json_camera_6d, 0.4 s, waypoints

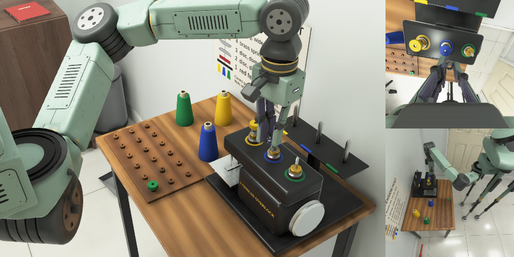R 157 12 803, 3 81 59, 64 44 -63, 16. Base. Camera 715, -3 -80 -59
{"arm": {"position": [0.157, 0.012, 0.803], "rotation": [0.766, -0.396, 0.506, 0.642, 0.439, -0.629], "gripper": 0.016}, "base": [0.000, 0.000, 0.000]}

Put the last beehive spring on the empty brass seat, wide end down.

{"arm": {"position": [0.204, 0.031, 0.778], "rotation": [0.839, -0.348, 0.418, 0.543, 0.484, -0.686], "gripper": 0.012}, "base": [0.000, 0.000, 0.000]}
